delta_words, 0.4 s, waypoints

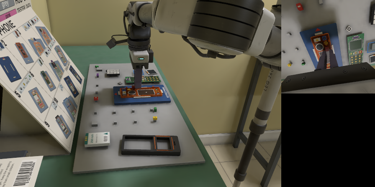R 0 334 691, 0 100 0, -14 0 99, 10. Camera 381, 1 47 88, 100 -3 0

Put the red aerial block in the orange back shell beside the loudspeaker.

R down 10 cw 1 close 2
